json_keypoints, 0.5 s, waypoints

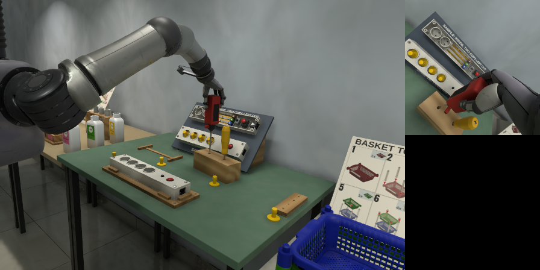R 690 -210 257, 6 5 -100, 94 -33 4, 37, tips 12 18 105, 18 68 106, 2 65 106, -11 66 102. Base. Camera -307 -666 433, 87 42 -26, 45 -89 5
{"arm": {"points": [683.0, -215.9, 376.7, 663.1, -200.8, 256.0, 716.5, -219.3, 258.1], "thumb": [12.0, 17.5, 104.9], "index": [17.5, 68.0, 106.4], "middle": [2.5, 65.4, 105.9], "ring": [-10.5, 65.7, 101.9]}, "base": [0.0, 0.0, 0.000]}

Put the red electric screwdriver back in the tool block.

{"arm": {"points": [682.9, -216.9, 346.1, 670.4, -204.0, 225.6, 709.3, -217.6, 227.2], "thumb": [11.1, 45.1, 96.0], "index": [17.9, 64.2, 105.9], "middle": [3.3, 44.9, 98.4], "ring": [-10.0, 61.9, 101.0]}, "base": [-0.3, 0.0, 0.000]}
